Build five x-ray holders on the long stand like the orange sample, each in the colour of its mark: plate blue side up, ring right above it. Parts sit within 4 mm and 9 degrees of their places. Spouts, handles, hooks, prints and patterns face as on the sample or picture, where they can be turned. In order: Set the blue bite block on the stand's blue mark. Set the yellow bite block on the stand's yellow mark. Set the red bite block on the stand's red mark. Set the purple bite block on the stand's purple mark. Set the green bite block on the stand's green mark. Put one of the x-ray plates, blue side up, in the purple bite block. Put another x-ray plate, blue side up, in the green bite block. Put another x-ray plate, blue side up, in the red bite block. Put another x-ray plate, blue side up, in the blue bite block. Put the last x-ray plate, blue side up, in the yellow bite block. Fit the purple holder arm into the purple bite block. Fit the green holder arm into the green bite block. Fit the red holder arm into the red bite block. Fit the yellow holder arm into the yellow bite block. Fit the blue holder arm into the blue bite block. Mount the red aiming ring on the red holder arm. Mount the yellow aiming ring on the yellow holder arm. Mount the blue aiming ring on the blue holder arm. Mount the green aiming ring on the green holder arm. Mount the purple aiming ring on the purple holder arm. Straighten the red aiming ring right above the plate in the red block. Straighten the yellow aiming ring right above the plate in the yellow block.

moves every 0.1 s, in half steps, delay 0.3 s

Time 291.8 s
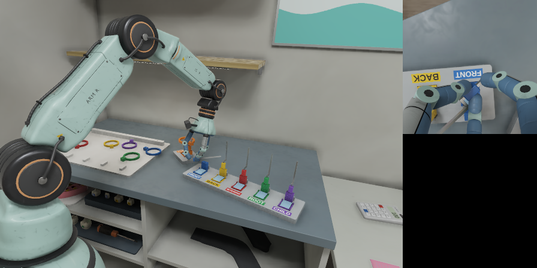C521 R501605456480596478467514593016t500494645i522512647m490515646e459504416

R501510473512516500500
R505512478513516501500
R506510480514516500500
R509510485514516500500
R511508491513514501500
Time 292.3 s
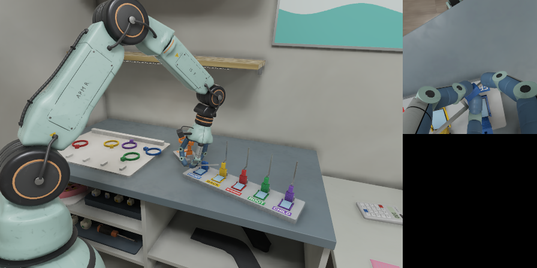C521 R499608448478597493481503598016t500495645i522512647m489515647e456498408

R513508494513514501500
R514510496513516501500
R512510497513516501500
R512508500512516504500
R512508500512516504500
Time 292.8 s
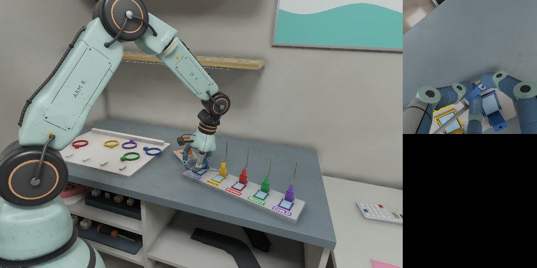C521 R502611446478597509496490599016t500495645i522512647m489515647e458496404

R513512501514516503500
R514518500518520505500
R516524499520524509500
R511522498516518506500
R504518499509510503500
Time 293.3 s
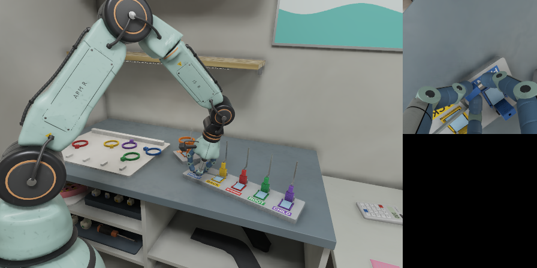C521 R506614446477594526513477596016t500495645i522512647m489515647e462497402

R500510500
hold
hold
hold
R501504502500494500500
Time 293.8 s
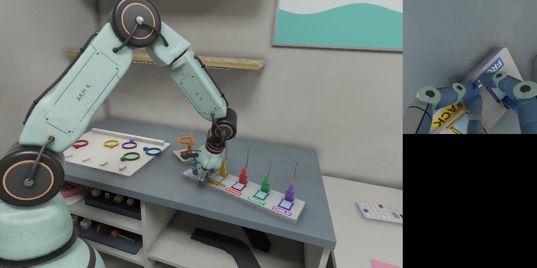C521 R507618446476590535523470593016t500495645i522512647m489515647e466499401

R501510502500490500500
R501510502
R500506500500498500500
hold
hold
hold
